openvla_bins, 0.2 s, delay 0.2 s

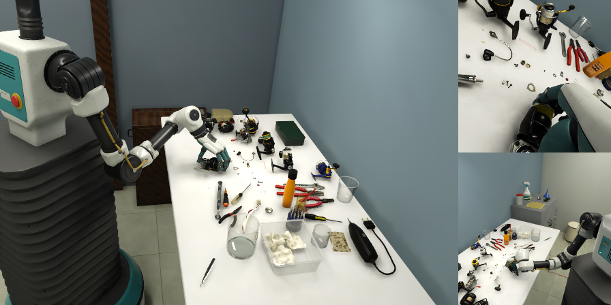R -60 42 1546, -8 85 53, 98 18 -13, 94, tips 16 -15 122, 21 96 125, 3 91 126, -13 94 122, -28 86 110. Camera 877, 8 -85 -53

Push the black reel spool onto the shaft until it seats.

128 128 128 128 128 128 209 129 116 127 129 135 128 127 136 130 128 128 128 128 128 128
